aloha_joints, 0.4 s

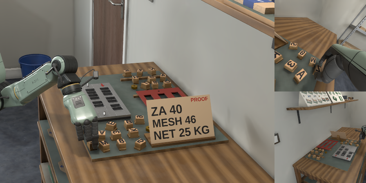R joints 55 8 121 -19 -93 40, 338 -451 47, 17 -5 -98, -15 -99 2, 22, tips 20 27 149, 20 85 150, 8 52 90, -13 48 80. Torso joints 628. Base. Camera -223 -1646 819, 47 78 -41, 87 -50 5
[0.964, 0.135, 2.105, -0.330, -1.623, 0.694, 0.19, 0.020, 0.027, 0.149, 0.020, 0.085, 0.150, 0.008, 0.052, 0.090, -0.013, 0.048, 0.080, 0.628, 0.000, 0.000, 0.000]

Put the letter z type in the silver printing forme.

[0.965, 0.123, 2.091, -0.330, -1.597, 0.702, 0.00, 0.020, 0.040, 0.146, 0.021, 0.072, 0.148, 0.008, 0.052, 0.087, -0.013, 0.048, 0.079, 0.628, 0.000, 0.000, 0.000]
